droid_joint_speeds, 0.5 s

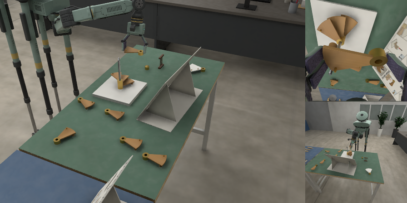R joints 38 116 -86 79 -79 107 112, 795 -23 226, 6 -28 -96, 95 30 -3, 104. Torso joints 613. Base. Camera 1643 -1233 947, -42 70 -58, 85 52 1

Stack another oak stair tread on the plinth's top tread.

[0.45, 0.15, 0.07, 0.37, 0.16, 0.10, 0.68, 0.22, 0.000, 0.000, 0.000, 0.000]
